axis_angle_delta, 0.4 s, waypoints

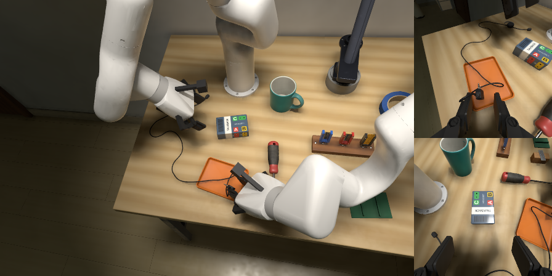R 281 -398 900, -18 54 -82, 95 32 0, 89. L 466 -231 857, -31 -68 -66, -91 42 -1, 36. Camera 714 -129 1615, -43 -27 -86, -29 95 -15

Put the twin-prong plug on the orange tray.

right position: 0.0 0.0 0.0
left position: 1.7 3.6 5.8; rotation: 0.27 0.68 -0.68 0.3
